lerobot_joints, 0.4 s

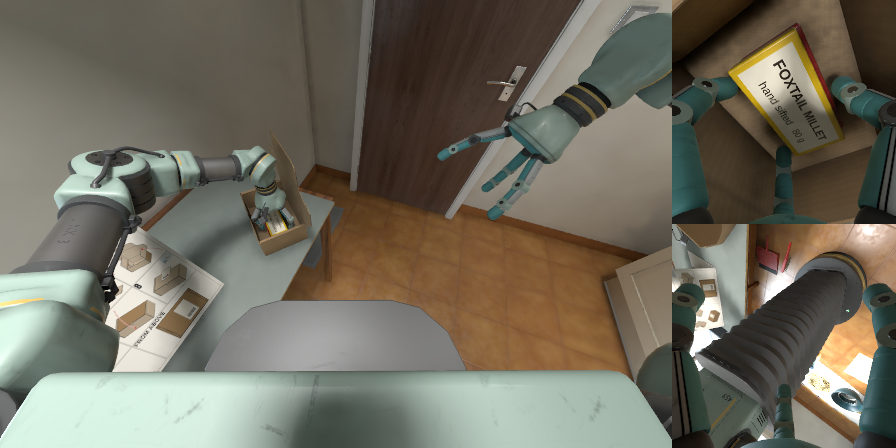R joints 105 67 -91 105 -84 102 -48, 418 -273 363, -10 54 -84, -58 -72 -39, 142, tips 0 -82 147, 71 41 147, -71 41 147. L joints 81 28 -110 74 -113 76 144, 569 198 49, 0 0 -100, -46 89 0, 93, tips 0 55 147, 47 -27 146, -47 -28 147. Torso joints 460. Base. Head 0 54. Camera 100 -2 666, 59 0 -81, 0 -100 0
{"right_j1.pos": 104.7, "right_j2.pos": 67.5, "right_j3.pos": -91.1, "right_j4.pos": 104.7, "right_j5.pos": -84.1, "right_j6.pos": 102.0, "right_j7.pos": -48.4, "right_grip.pos": 100, "right_thumb_x.pos": 0.0, "right_thumb_y.pos": -81.7, "right_thumb_z.pos": 146.8, "right_index_x.pos": 70.6, "right_index_y.pos": 40.6, "right_index_z.pos": 146.8, "right_middle_x.pos": -70.7, "right_middle_y.pos": 41.0, "right_middle_z.pos": 146.7, "left_j1.pos": 81.4, "left_j2.pos": 28.1, "left_j3.pos": -109.7, "left_j4.pos": 73.9, "left_j5.pos": -112.8, "left_j6.pos": 76.4, "left_j7.pos": 143.5, "left_grip.pos": 66, "left_thumb_x.pos": 0.0, "left_thumb_y.pos": 54.8, "left_thumb_z.pos": 146.7, "left_index_x.pos": 46.6, "left_index_y.pos": -27.4, "left_index_z.pos": 146.5, "left_middle_x.pos": -47.5, "left_middle_y.pos": -27.8, "left_middle_z.pos": 146.9, "t1.pos": 460.1, "forward.pos": 0.0, "left.pos": 0.0, "turn_left.pos": 0.0, "pan.pos": -0.2, "tilt.pos": 53.7}

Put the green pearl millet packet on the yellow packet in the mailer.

{"right_j1.pos": 104.7, "right_j2.pos": 67.5, "right_j3.pos": -91.1, "right_j4.pos": 104.8, "right_j5.pos": -84.1, "right_j6.pos": 101.9, "right_j7.pos": -48.3, "right_grip.pos": 100, "right_thumb_x.pos": 0.0, "right_thumb_y.pos": -82.0, "right_thumb_z.pos": 146.9, "right_index_x.pos": 70.2, "right_index_y.pos": 40.4, "right_index_z.pos": 146.8, "right_middle_x.pos": -70.9, "right_middle_y.pos": 41.2, "right_middle_z.pos": 146.9, "left_j1.pos": 84.1, "left_j2.pos": 29.9, "left_j3.pos": -109.9, "left_j4.pos": 78.2, "left_j5.pos": -113.1, "left_j6.pos": 78.4, "left_j7.pos": 144.9, "left_grip.pos": 67, "left_thumb_x.pos": 0.0, "left_thumb_y.pos": 56.7, "left_thumb_z.pos": 146.7, "left_index_x.pos": 48.8, "left_index_y.pos": -28.5, "left_index_z.pos": 146.5, "left_middle_x.pos": -49.5, "left_middle_y.pos": -28.8, "left_middle_z.pos": 146.8, "t1.pos": 460.2, "forward.pos": 0.0, "left.pos": 0.0, "turn_left.pos": 0.0, "pan.pos": -0.4, "tilt.pos": 53.6}
